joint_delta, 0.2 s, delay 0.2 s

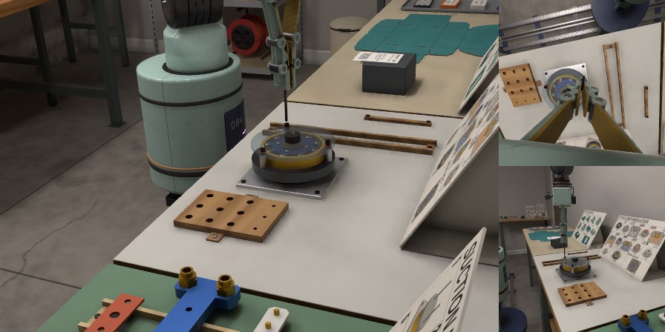R joints 44 18 118 0 44 155, 459 -421 996, 0 0 -100, 33 95 0, 4. Torso joints 11. Base. Camera 934 -1580 1413, -39 81 -43, 91 41 -6

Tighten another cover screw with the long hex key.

R499501499499502113496 B500500500
